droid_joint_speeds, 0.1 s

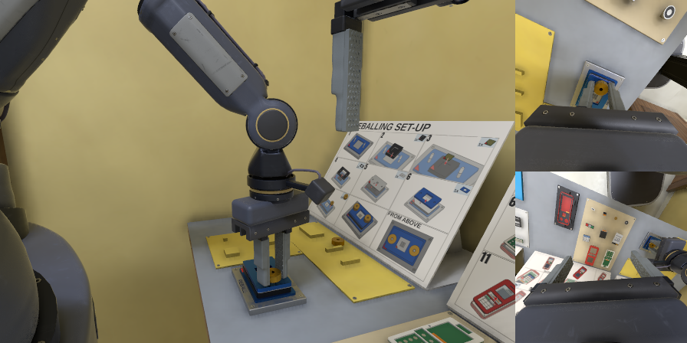R joints 8 -3 -2 110 -21 71 -4, 335 -335 1078, 0 0 -100, 0 100 0, 110. L joints -52 65 -18 88 2 41 125, 410 -110 846, 0 0 -100, -100 10 0, 25. Torso joints 535. Base. Camera 125 -402 1078, 65 74 -18, 75 -67 -2

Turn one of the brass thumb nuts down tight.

[0.00, -0.01, 0.00, -0.01, 0.00, 0.02, 0.00, 0.00, 0.36, -0.09, 0.54, 0.01, -0.77, 0.04, -1.70, 1.00, -0.006, 0.000, 0.000, 0.00]
